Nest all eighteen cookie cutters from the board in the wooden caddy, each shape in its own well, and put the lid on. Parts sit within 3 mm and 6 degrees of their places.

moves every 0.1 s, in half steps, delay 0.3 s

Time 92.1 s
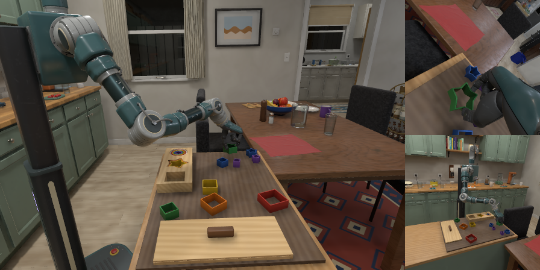C520 R535602494501600499593499536022t515521624i515572625m507543566r490540558l479540553e457557422

R397494453498468501500e467468399
R394498452499468503500m500501499r500501499l500501499e463462403
R394500452501468502500e462454406
R394502452500468500500
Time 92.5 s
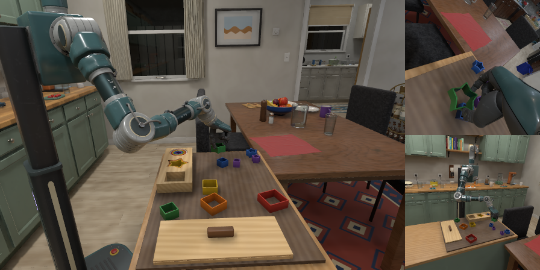C520 R519599486502600499586499551022t515521624i515572625m507544563r490541557l478541552e451555405

R397504453500468500500
R406506456501472502500
R419506462499476503500
R440506473498482501500
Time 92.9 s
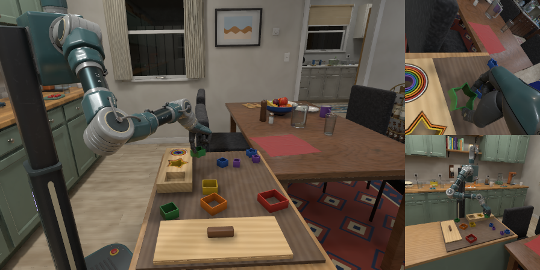C520 R497599476502600499571499570023t515521624i515572625m507545562r490542556l478542551e442546385

R462506483500488500500
R481504493
hold
hold
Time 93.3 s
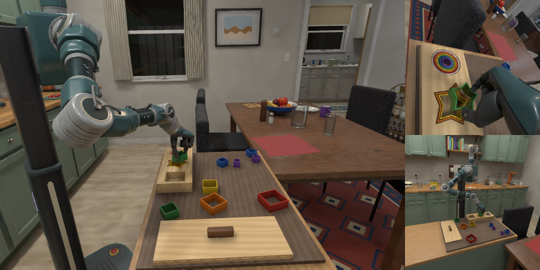C520 R480600468502600499557500582023t515521624i515572625m507545562r490542556l478542551e436535373

hold
hold
hold
hold
R499500503
